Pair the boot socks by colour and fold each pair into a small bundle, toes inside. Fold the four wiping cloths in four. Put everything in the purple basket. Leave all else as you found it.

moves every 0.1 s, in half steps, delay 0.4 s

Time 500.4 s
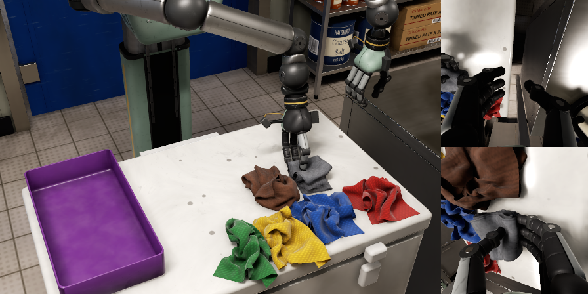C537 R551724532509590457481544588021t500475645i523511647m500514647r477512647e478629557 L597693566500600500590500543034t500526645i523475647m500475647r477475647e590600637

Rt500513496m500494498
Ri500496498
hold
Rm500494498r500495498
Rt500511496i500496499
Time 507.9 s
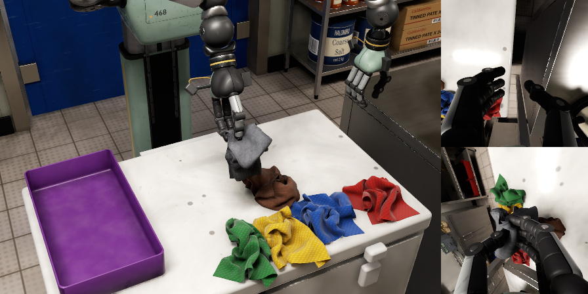C537 R507680502519582446472557577008t500485644i523500645m500510646r477503645e425592536 L597693566500600500590500543034t500526645i523475647m500475647r477475647e590601637

R430498443e431510497
R430496443500498500500e432516497
R429496440502498501500e436518499
R431498441502496501500e438530495
R434498442e440538494
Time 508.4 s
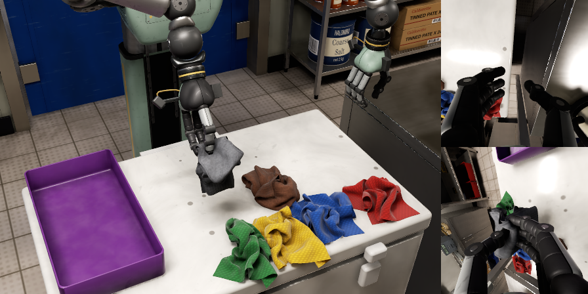C537 R490680489521582447469557577008t500485644i523500645m500510646r477503645e406594533 L597693566500600500590500543034t500526645i523475647m500475647r477475647e590601637

R435500445500498500500
R439498447500498500500
R442498450500496500500
R448498456
R454498459500498500500
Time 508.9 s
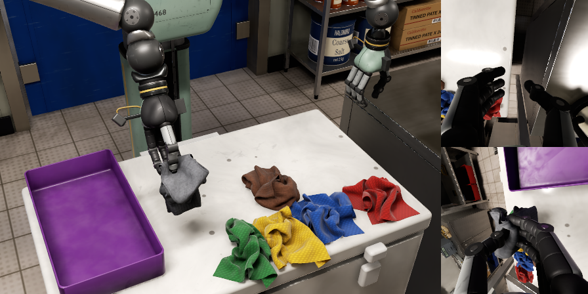C537 R471679473522583449467556576008t500485643i523500645m500510647r477503645e388600533 L597693565500600500590500543034t500526645i523475647m500475647r477475647e590601637

R462498464500498500500
R468500471500498500500
R473508477500498500500
R477520481e495528492
R481534482e496538488
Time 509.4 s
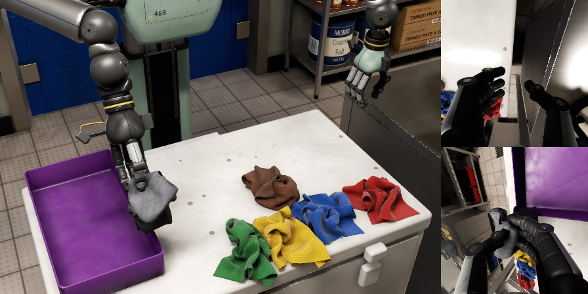C537 R457680459523584450465555576008t500485643i523500645m500510647r477503645e378605534 L596693565500600500590500543034t500526645i523475647m500475647r477475647e590601637

R482544485e498536489
R488542491
R494538498500500500500
R497532501502500501500
R499530502504500501500
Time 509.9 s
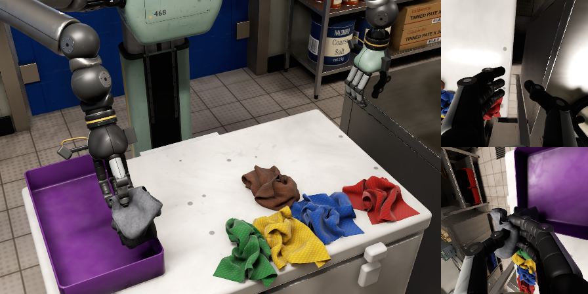C537 R449686451523584451464554576008t500485643i523500645m500510647r477503645e375612533 L597693565500600500590500543034t500526645i523475647m500475647r477475647e590601637

R501528503504500501500
R501528503504500501500
R499528502504500501500
R499524502
R499514504502500501500
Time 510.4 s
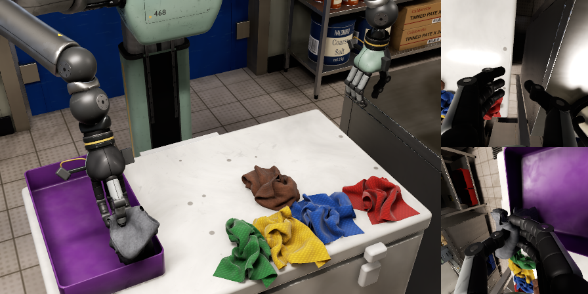C537 R448695450523585452464553577008t500485643i523500645m500510647r477503645e376616531 L596693565500600500590500543034t500526645i523475647m500475647r477475647e590601637

hold
hold
hold
R499498502
hold
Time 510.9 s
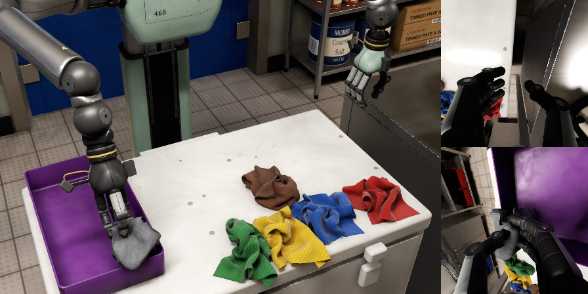C537 R448702450522587455463550578008t500485643i523500645m500510647r477503645e378619530 L597693565500600500590500543034t500526645i523475647m500475647r477475647e590601637

hold
R501498503
hold
hold
hold
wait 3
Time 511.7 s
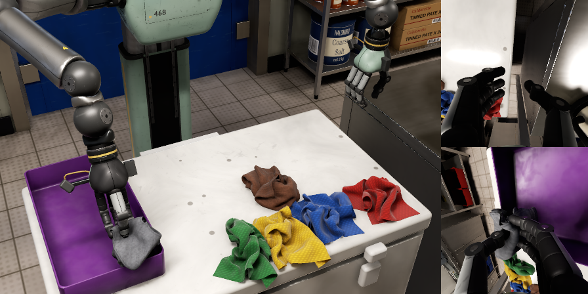C537 R449702450522587455463550578008t500485643i523500645m500510647r477503645e378619530 L597693565500600500590500543034t500526645i523475647m500475647r477475647e590601637

R498502506
R496508509
R497512514
R496514516
R494512515
R494512517
R493514519
R492514521
R491514522
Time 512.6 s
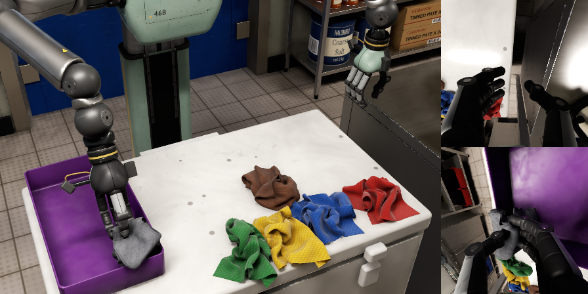C537 R448705452521587455463550578008t500485643i523500645m500510647r477503645e377620530 L596693565500600500590500543034t500526645i523475647m500475647r477475647e590601637

R491514524
R489514524
R491514524
R491514524e495500502
R491514524
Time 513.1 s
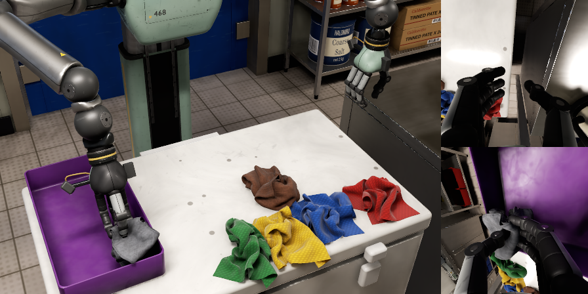C537 R446709457522587455463550578008t500485643i523500645m500510647r477503645e373622531 L597693565500600500590500543034t500526645i523475647m500475647r477475647e590601637

R491514524502500501500
R488516525
R489516524502500501500e490516503
R489516524502500501500e491524501
R489516522503500503500e493518502
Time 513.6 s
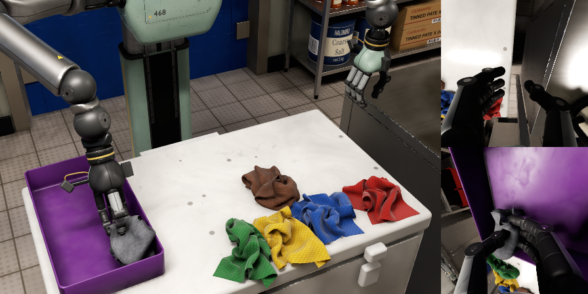C537 R444714464521587455463550578008t500485643i523500645m500510647r477503645e369623533 L597693565500600500590500543034t500526645i523475647m500475647r477475647e590601637

R491514518
R494514515502500501500
R496512511502500501500
R497512507504498501500
R498510506
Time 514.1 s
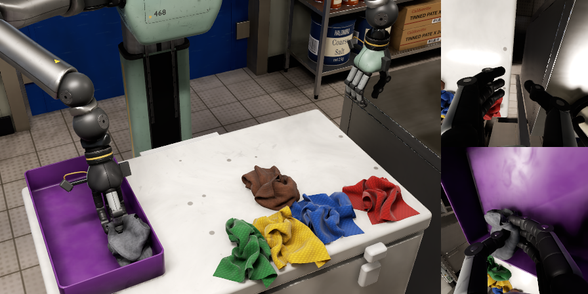C537 R441718469520588457463548580008t500485643i523500645m500511647r477503645e366626534 L596693565500600500590500543034t500526645i523475647m500475647r477475647e590601637

R499506504502500501500
hold
hold
R499500502
hold
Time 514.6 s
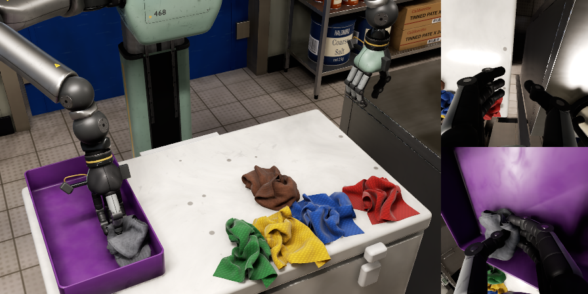C537 R440722471520589459461546580008t500485643i523500645m500511647r477503645e365628534 L597693565500600500590500543034t500526645i523475647m500475647r477475647e590601637

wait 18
R499498504t500511496r500495498
R499496504t500505498i500505500m500497498r500502500
R499496504t500493500i500518502m500509499r500515501
R499496504t500485502i500520502m500517500r500518501
R499496504t500484501i500525501m500517499r500523500
R499494504t500485501i500516500m500513500
R499494504t500489500i500510500m500505500r500509500
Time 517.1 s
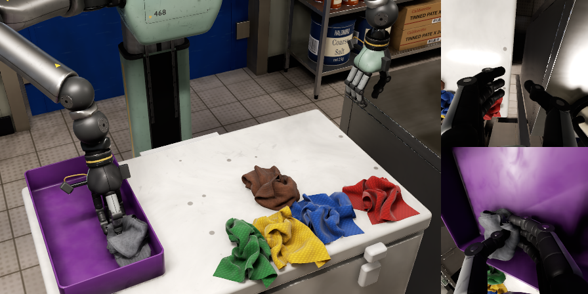C537 R440722472519589459462545581011t500484643i523505645m500513647r477507646e365628534 L597693565500600500590500543034t500526645i523475647m500475647r477475647e590601637

R500494504t500496500
Rt500501500
R499496504
R499494504
R499494504
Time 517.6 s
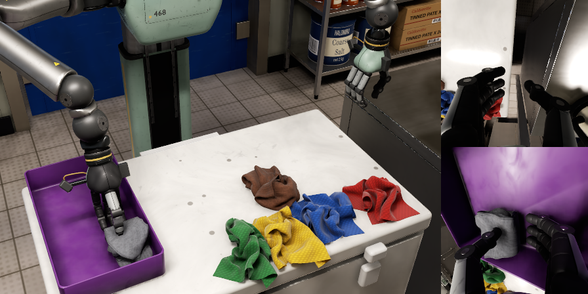C537 R440721472519589459462545581045t500466645i523529646m500530647r477529646e365628534 L596693565500600500590500543034t500526645i523475647m500475647r477475647e590601637

R499494504t500501500
R499496504
R499496504
R498496506
R499496504
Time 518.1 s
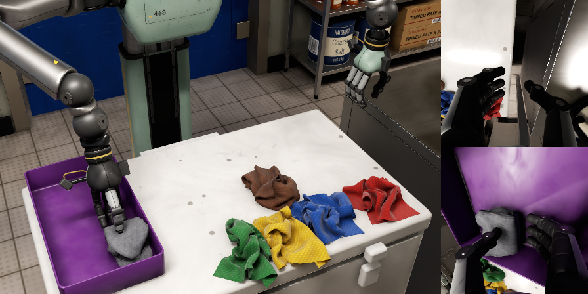C537 R440720473519589459462545581043t500468645i523529647m500529647r477529646e364627535 L596693565500600500590500543034t500526645i523475647m500475647r477475647e590601637

hold
hold
R495494513
R489490524
R488486525
R489484522
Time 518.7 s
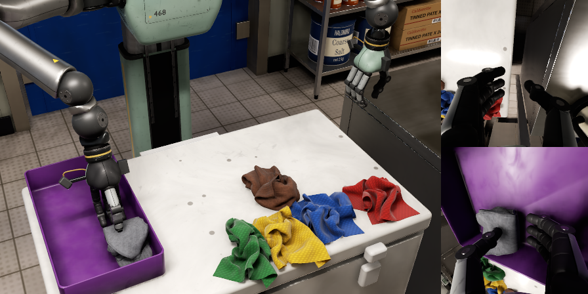C537 R439720473519589459462545581043t500469645i523529647m500529647r477529646e364627535 L596693565500600500590500543034t500526645i523475647m500475647r477475647e590601637

R491472518507500503500
R494458517514500508500
R499442515516500508500
R501432515518500509500e527458491
R500430517518500509500e531454491
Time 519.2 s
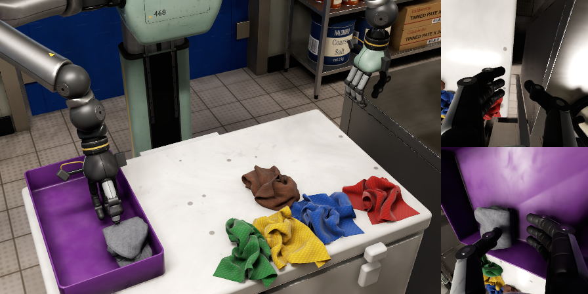C537 R437717478519589459462545581043t500469645i523529647m500529647r477529646e360627538 L596693565500600500590500543034t500526645i523475647m500475647r477475647e590601637

R502432518518502509500t500501500i500498500m500498500r500499500
R502450522518500509500i500499500m500499500r500500501
R505468526516500508500t500505500i500498500m500497500r500498500e536468490
R514482535516500508500t500501500m500499500r500499500e540466490
R525486546516500508500t500501500m500499500e543470489
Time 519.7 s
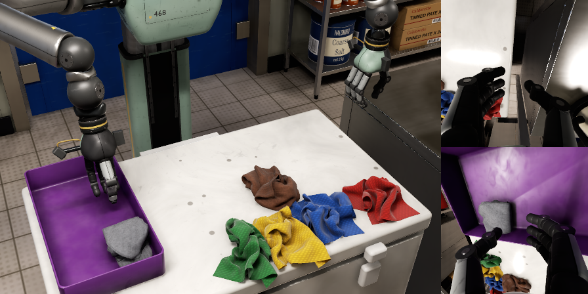C537 R436703482513595472459530586043t500469645i523529647m500529647r477529646e364618537 L597693565500600500590500543034t500526645i523475647m500475647r477475647e590601637

R538490562516500508500t500506498i500496499m500496499r500495499e549466489
R550492571514500508500t500501500i500499500m500499500r500499500e555462491
R558492578514500508500t500503500i500498500m500498500r500498500e560468489
R558494578515500506500t500499501i500501500m500501500r500501500e563466492
R534498550509500504500e544474498
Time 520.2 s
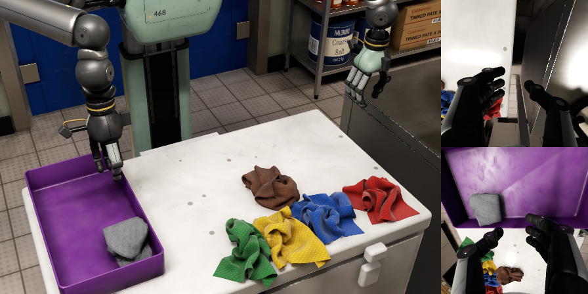C537 R440694490506599488458514590038t500471645i523527646m500527647r477528647e372609535 L596693565500600500590500543034t500526645i523475647m500475647r477475647e590601637

R510500519i500501500
Rt500499500
hold
hold
hold
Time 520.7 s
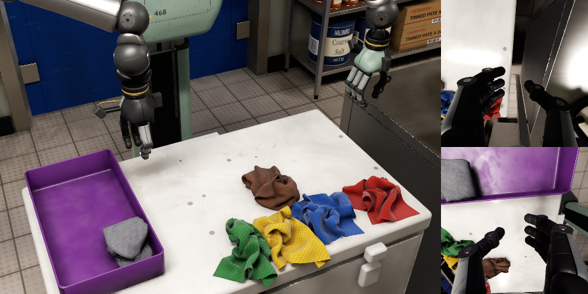C537 R453693509499600499457500590035t500473645i523526646m500526646r477526646e386600533 L597693566500600500590500543034t500526645i523475647m500475647r477475647e590601637

R534500517496500499500t500498500i500502500m500502500r500502500
R568504535491500495500
R582508542490502494500
R580508537489502496500e564494490
R576510536489502496500e569496492
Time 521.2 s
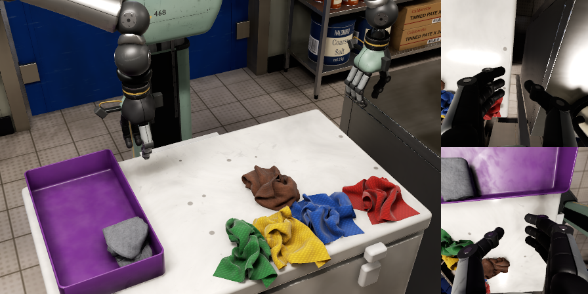C537 R454693509500600499458500591036t500472645i523526646m500526646r477526646e388600533 L597693565500600500590500543034t500526645i523475647m500475647r477475647e590601637

R573510533490502494500e566498495
R570510529490500494500
R570512529488500493500
R566514528488502493500
R563512524490502494500
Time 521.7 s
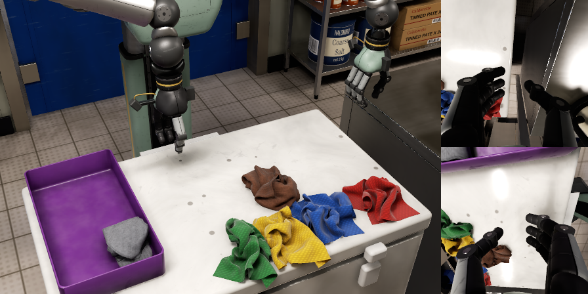C537 R474696518504599491459510590039t500471645i523528646m500528646r477528646e401599531 L597693565500600500590500543034t500526645i523475647m500475647r477475647e590601637

R560514521490500494500
R560514521490500494500
R557516520490502494500e566506513
R555516519490502494500
R556516517489500496500
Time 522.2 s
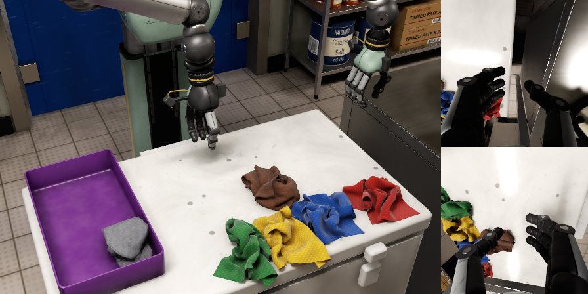C537 R495699525509597479461522589039t500471645i523528646m500528646r477528646e422601531 L597693566500600500590500543034t500526645i523475647m500475647r477475647e590601637

R557518513489500496500
R558522510490500494500
R559524508490500494500
R556524505490500494500
R549524502490500494500
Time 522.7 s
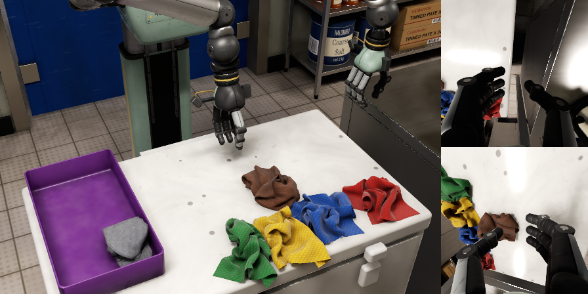C537 R509704530513595471462532587039t500471645i523528646m500528646r477528646e437602534 L597693566500600500590500543034t500526645i523475647m500475647r477475647e590601637

R537524499489498496500
R525522497491498496500
R515522495493500495500
R505522493
R501520492
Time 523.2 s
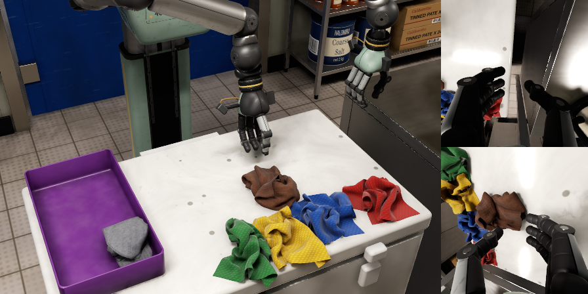C537 R526710531517591462464542584039t500471645i523528646m500528646r477528646e452609539 L597693566500600500590500543034t500526645i523475647m500475647r477475647e590601637

R500518494
R500518494
R500520494e509512504
R500520496
R500516500
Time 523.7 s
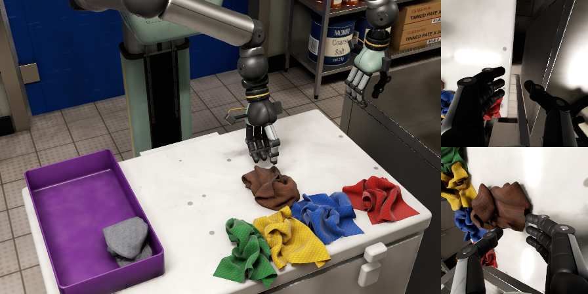C537 R530717529519588457465547581039t500471645i523528646m500528646r477528646e457615540 L597693565500600500590500543034t500526645i523475647m500475647r477475647e590601637

R497508501
hold
hold
R497498501
hold
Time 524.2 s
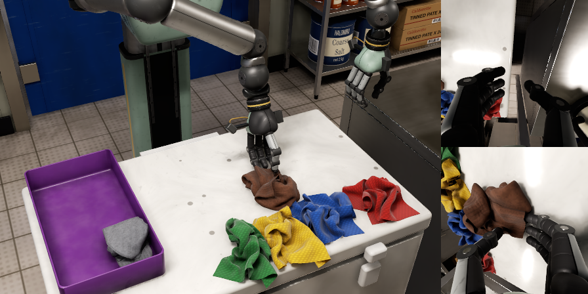C537 R531722527519588457465547581039t500471645i523528646m500528646r477528646e458617541 L597693566500600500590500543034t500526645i523475647m500475647r477475647e590601637

hold
hold
hold
R496498500
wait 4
Rt500503499i500499500m500499500r500499500
R498500499t500501500
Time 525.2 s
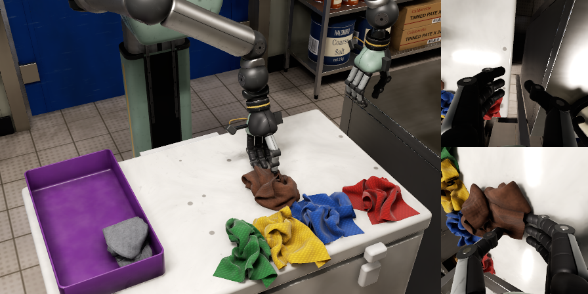C537 R531723527519588457465547581039t500471645i523528646m500528646r477528646e458617541 L597693566500600500590500543034t500526645i523475647m500475647r477475647e590601637

Rt500501500
Rt500505499i500498500m500497500r500498500
Rt500500501i500499500m500499500r500499500
Rt500499500i500501500m500501500r500500501
Rt500502500i500499500m500499500r500498500
Rt500501500r500499500
Rt500501500i500500501m500500501
Rt500504499i500498500m500498500r500497500
Rt500501500i500499500m500499500r500499500
R498500499t500502500i500496500m500496500r500496500
Rt500501500i500498500m500498500r500499500
Rt500500501i500499500m500499500
Rm500499500
Rt500504499i500497499m500497499r500497499
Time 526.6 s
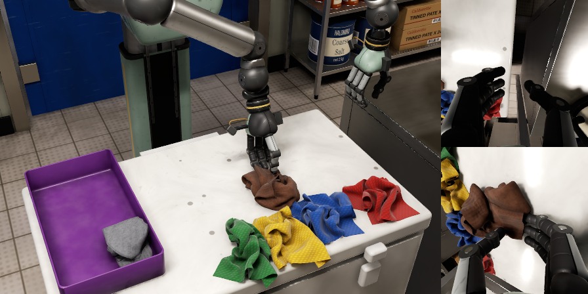C537 R531723527519588457465547581032t500475644i523526647m500525647r477524646e458617541 L597693566500600500590500543034t500526645i523475647m500475647r477475647e590601637

R498498499t500509497i500495499m500495499r500495499
Rt500511497i500494499m500494499r500494499
Ri500495499m500495499r500495499
R497500501t500506498i500495499m500496499r500496499
Rt500505499i500496499m500496499r500496499
R498500499i500496500
Rt500503500m500497500r500497500
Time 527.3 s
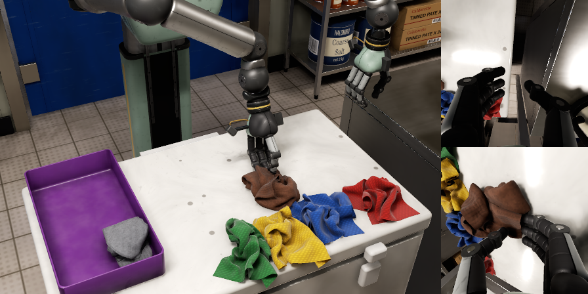C537 R531723527519588457465547581017t500483643i523520646m500519646r477519646e458618541 L597693566500600500590500543034t500526645i523475647m500475647r477475647e590601637

R498500499t500502500i500497500m500497500r500497500
Rt500503500m500497500
Ri500497500r500498500
Rm500498500r500498500
Rt500502500i500497500m500498500r500497500
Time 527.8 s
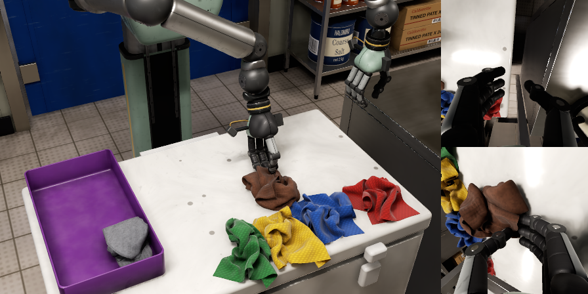C537 R531724526519588457465547581008t500489641i523515645m500514645r477514645e458618541 L597693566500600500590500543034t500526645i523475647m500475647r477475647e590601637

R498498499t500503500m500497500
Ri500497500r500498500
R498500499t500503500m500497500r500498500
Rt500503499i500497499r500497500
Rt500504499m500496499
R498500499m500495499
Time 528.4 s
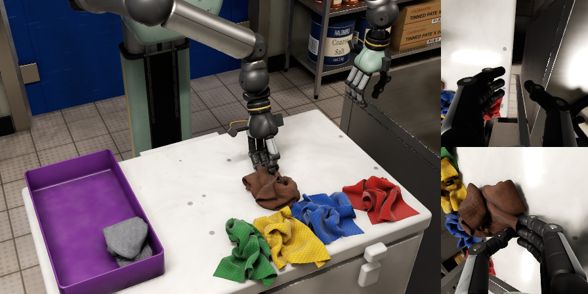C537 R531724526519588457465547581001t500492642i523511645m500511645r477510645e459618541 L597693566500600500590500543034t500526645i523475647m500475647r477475647e590601637

Ri500498500r500498500
R497498501t500504498
Rt500505498i500498500
Ri500498500m500494498r500499500
Rr500499500
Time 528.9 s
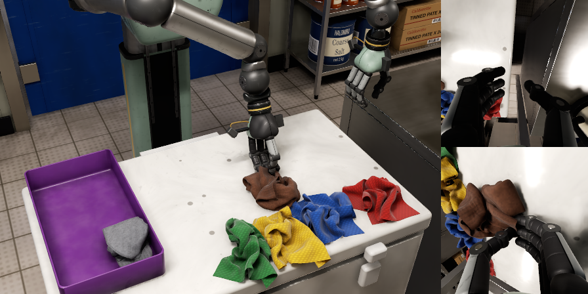C537 R531724526519588457465547581000t500493642i523508645m500510646r477507645e459618541 L597693566500600500590500543034t500526645i523475647m500475647r477475647e590601637

Rt500505498
Rr500499500
Rt500506498i500499500
hold
Rm500493498r500499500
Ri500498500
R497494501
R497488503t500506497i500498499
R497482503r500499499
R497480503m500492497
R497478501r500499500
R496476500498500499500
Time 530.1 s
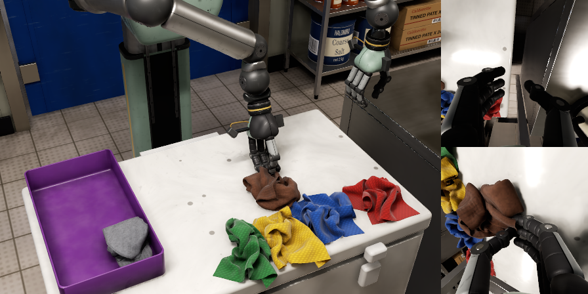C537 R531724526519588457465547581000t500494643i523505645m500511647r477504645e459618541 L597693566500600500590500543034t500526645i523475647m500475647r477475647e590601637

R495470502496500499500
R492466503494498498500m500492498
R491462501494498498500
R489458500496498499500
R489452500494498498500t500507497m500492497
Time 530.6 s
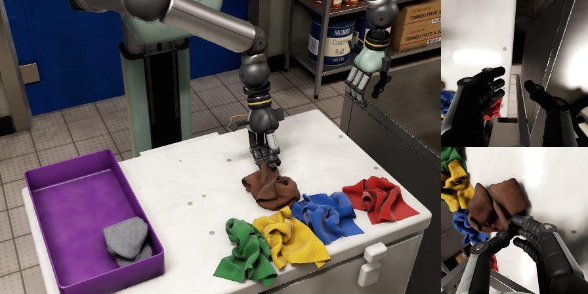C537 R531719526519588457465547581000t500494643i523503644m500511647r477503644e457615541 L597693566500600500590500543034t500526645i523475647m500475647r477475647e590601637

R489450502
R487448499494500498500e486462508
R485446499494500498500e484462507
R485444501494498498500
R485444499494498498500
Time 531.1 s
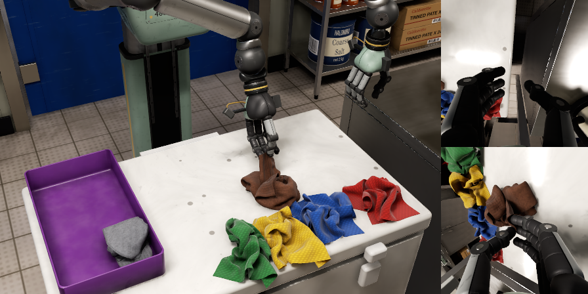C537 R529708526522586453465552578000t500494643i523503644m500510647r477503645e454608541 L597693566500600500590500543034t500526645i523475647m500475647r477475647e590601637

R484446498494498498500
R484448498494500498500
R484446498494500498500
R485444499493500497500
R484444498491500496500
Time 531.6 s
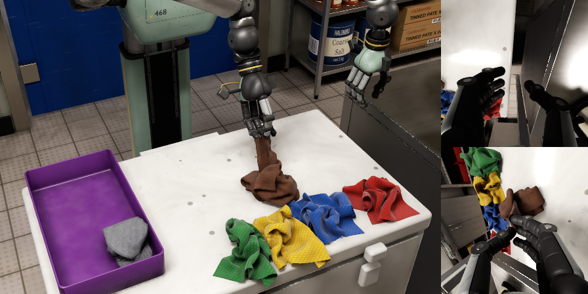C537 R526694526524583449465556575000t500494643i523503644m500511647r477503645e448598542 L597693566500600500590500543034t500526645i523475647m500475647r477475647e590601637

R482444497491500496500
R481444495493500497500e476462518
R481442495493500495500e475448531
R478440496493500495500e472452528
R478440496491500496500e469464518
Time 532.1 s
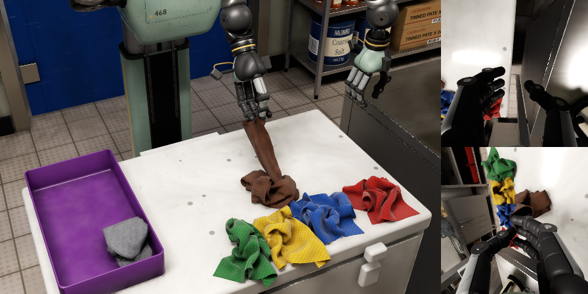C537 R523679525526579444466562571000t500494643i523503644m500511647r477503645e442590544 L597693566500600500590500543034t500526645i523475647m500475647r477475647e590601637

R476442495493500497500e470474512
R479442494493500497500e468478511
R486462497494500498500
hold
hold
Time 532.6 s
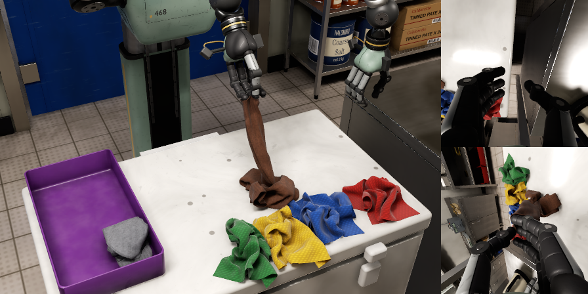C537 R518664523529573439468568566000t500494643i523503644m500511647r477503645e434578550 L597693566500600500590500543034t500526645i523475647m500475647r477475647e590601637

hold
hold
hold
hold
R495498502
